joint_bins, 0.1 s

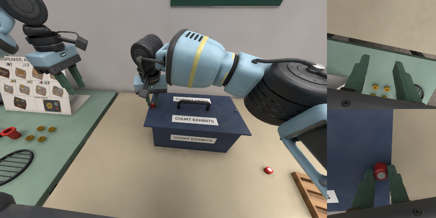R joints 128 -4 -89 67 -88 89 -121, 548 89 1011, 16 3 -99, -20 98 0, 21. L joints 141 56 -90 95 105 -107 130, 497 344 1102, 0 0 -100, -100 1 0, 38. Torso joints 396. Base. Head 6 43. Camera 199 8 1305, 73 7 -68, 10 -100 0

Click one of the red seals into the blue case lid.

127 128 127 128 127 127 128 20 128 128 128 128 128 128 128 88 128 128 128 128 128 128
